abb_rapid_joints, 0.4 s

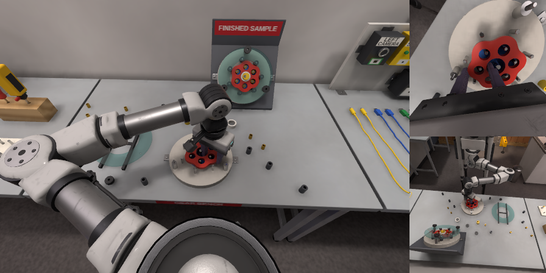R joints -67 90 85 135 86 93 141, 580 -5 49, 0 0 -100, 49 87 0, 42. Torso joints 623. Base. Head 3 50. Camera 247 4 549, 64 3 -77, 5 -100 0
MoveAbsJ [-66.8,90.2,84.7,135.0,86.1,93.4,141.1], vmax, fine, tool0;
g_MoveTo 42.4;
Set_torso [622.8];
Set_base [0.0,0.0,0.0];
Set_head [2.7,50.4];

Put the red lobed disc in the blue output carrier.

MoveAbsJ [-67.0,89.6,86.1,135.3,87.5,92.8,141.1], vmax, fine, tool0;
g_MoveTo 32.5;
Set_base [-0.1,0.2,0.0];
